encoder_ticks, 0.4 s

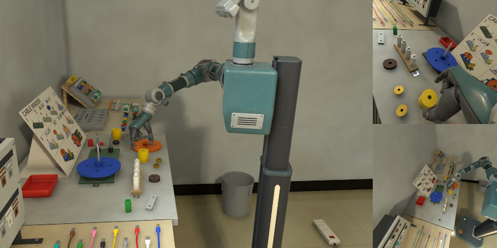R joints 72 72 -93 116 92 -37 -3, 438 -158 895, -17 18 -97, 71 70 1, 46, tips 15 5 124, 15 89 125, 6 43 74, -10 40 66, -22 39 60. Torso joints 709. Base. Camera 134 1171 1456, 8 -94 -32, -99 -10 3
2867,2867,991,3372,3096,1622,2014,46,15,5,124,15,89,125,6,43,74,-10,40,66,-22,39,60,709,0,0,2048

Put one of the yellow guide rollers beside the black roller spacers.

2837,2855,982,3352,3084,1653,1999,37,15,12,124,15,81,125,6,43,74,-10,40,66,-21,40,59,709,0,0,2048
